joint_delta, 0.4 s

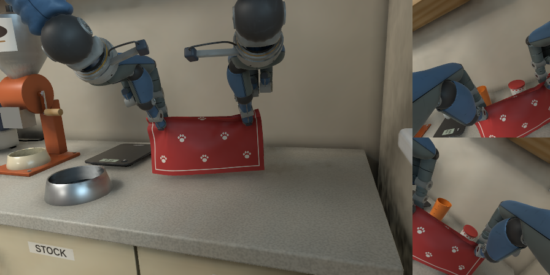R joints 114 -1 5 89 -12 35 -2, 891 -165 1050, 40 7 -91, 88 25 40, 0, tips 27 63 199, 31 86 201, 11 72 101, -19 69 90. L joints 110 -1 29 95 29 57 -22, 833 44 1050, 44 -12 -89, -88 -25 -41, 0, tips 26 -61 199, 30 -85 201, 11 -71 105, -18 -68 93. Torso joints 466. Camera 111 -353 1189, 91 35 -24, 34 -94 -6

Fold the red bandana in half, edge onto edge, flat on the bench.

R504503498518499514498501t501515495i502484495m500499500r500499501 L503498502515500513506500t501490497i501509497m500500500r500501501
